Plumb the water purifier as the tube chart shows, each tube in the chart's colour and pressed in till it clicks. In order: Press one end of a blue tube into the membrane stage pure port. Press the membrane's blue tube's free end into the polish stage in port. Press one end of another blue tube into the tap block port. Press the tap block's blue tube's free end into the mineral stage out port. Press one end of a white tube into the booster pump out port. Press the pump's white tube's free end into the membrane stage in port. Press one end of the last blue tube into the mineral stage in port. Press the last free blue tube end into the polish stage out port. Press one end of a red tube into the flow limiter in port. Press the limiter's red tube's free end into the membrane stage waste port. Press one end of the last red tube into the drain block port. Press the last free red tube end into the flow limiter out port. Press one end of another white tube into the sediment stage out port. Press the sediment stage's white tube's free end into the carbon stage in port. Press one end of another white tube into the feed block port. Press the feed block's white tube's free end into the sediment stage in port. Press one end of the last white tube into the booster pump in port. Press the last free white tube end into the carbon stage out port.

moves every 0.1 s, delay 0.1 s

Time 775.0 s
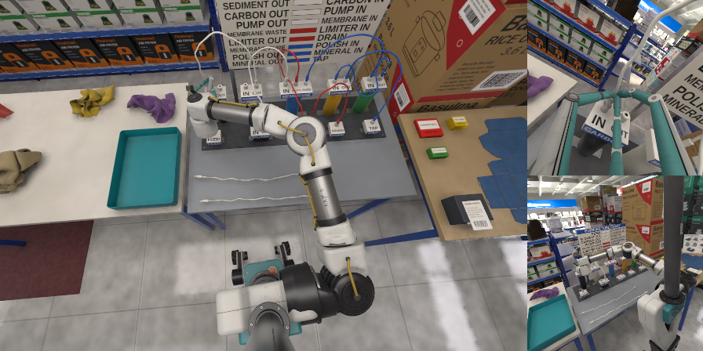C568 R438675427488532594599501513001t500492700i506504700m501505695e525622326

R501497499t500536482i458475474m526480483
Rt500537481i457475473m527479482
Rt500538481i456474472m528478482
Rt500539480i455473471m529478481
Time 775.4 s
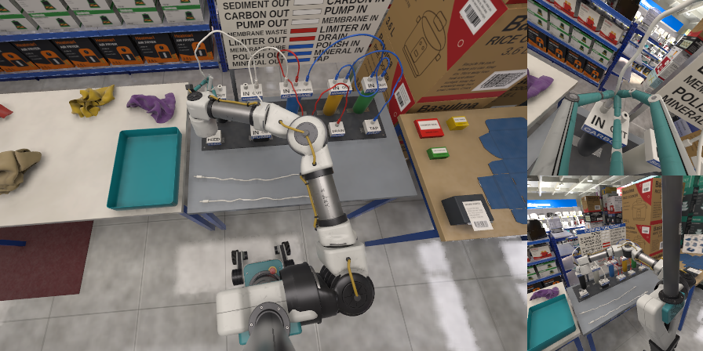C568 R438675426488532594599500513001t500492700i506504700m502505694e526621325

Rt500540479i454473469m529478480
Rt500541478i453472468m529477479
Rt500542478i452472467m530477479
Rt500538480i455474470m527478481
Rt500520490i474485485m511488493
Rt500496498i501500497m488501503
Rt500487500i512507500m479507506
Rt500486500i514509500m476509506
